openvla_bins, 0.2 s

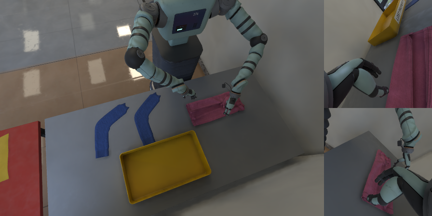R 177 -72 1011, -4 39 92, 100 -3 6, 37, tips 13 15 104, 18 64 105, 3 65 105. L 427 14 1008, 2 48 88, 28 -85 45, 36, tips 12 -15 105, 18 -64 105, 3 -64 106. Base. Camera 998, 4 -39 -92

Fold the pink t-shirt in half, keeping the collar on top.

128 128 128 128 128 128 118 128 128 128 128 128 128 128 128 128 111 134 125 127 145 150 116 128 128 128 128 128 128 128 128 128 128 128 128
